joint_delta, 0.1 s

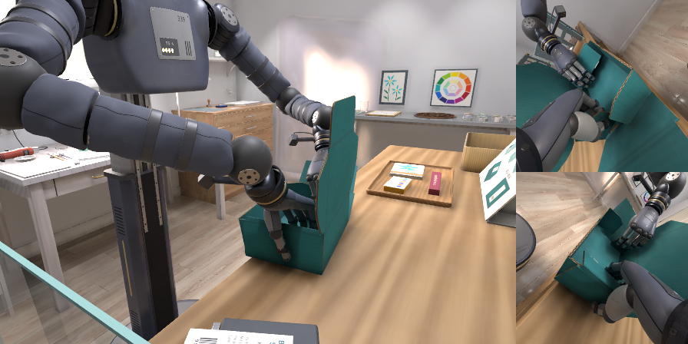R joints 54 41 -84 86 93 -41 -69, 506 -113 880, 22 2 -98, -10 99 0, 54, tips 15 25 123, 21 97 124, 5 91 125, -13 102 121, -28 92 108. L joints 30 37 -54 97 62 -50 -55, 492 95 890, 32 0 -95, -4 100 -1, 0, tips 18 -44 122, 21 -56 126, 4 -52 124, -12 -48 120, -28 -51 110. Torso joints 834. Base. Camera 755 -584 1195, -54 79 -29, 83 56 -2

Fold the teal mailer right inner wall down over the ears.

R496492500487506499496474t505535486i499502500m500516498r500507499l497495502 L499497497483510500489500t503469481i499523489m501510495r500502499l500499500 T499 B500500500
